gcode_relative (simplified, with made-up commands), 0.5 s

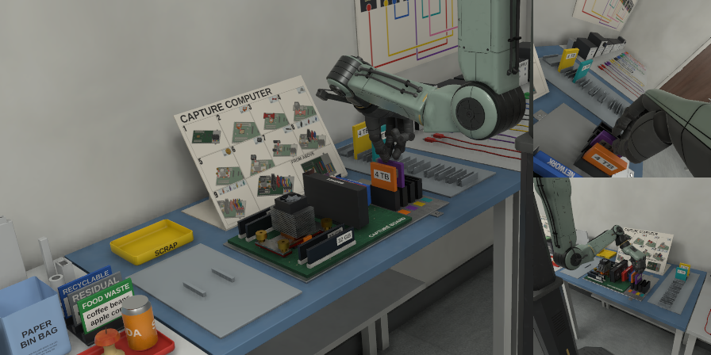R 429 -150 934, 1 -8 -100, 1 -100 8, 4, tips 19 43 149, 31 65 150, 8 65 150, -13 48 80. Base. Camera -603 1010 1493, 74 -57 -36, -64 -76 -11

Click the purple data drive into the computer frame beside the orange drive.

G91 G1 X-0.5 Y-0.2 Z-11.3 A0.0 B0.0 C0.0 S0.2
M100 (thumb) 0.2 4.4 -1.1
M100 (index) -1.0 -2.4 -0.9
M100 (middle) -0.1 -2.7 -0.6
